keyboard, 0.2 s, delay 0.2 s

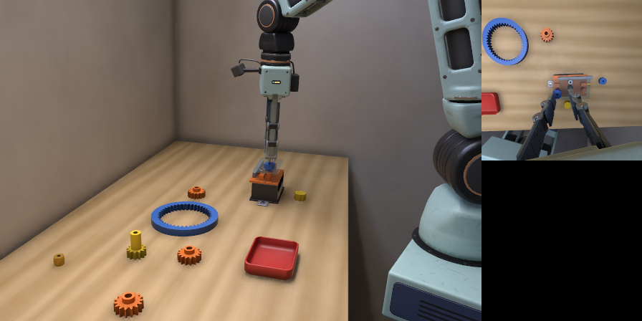R 77 271 942, 0 100 1, 0 -1 100, 32. Base. Camera 397, 1 31 95, 100 -3 0

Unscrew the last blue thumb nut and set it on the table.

> s1 e1
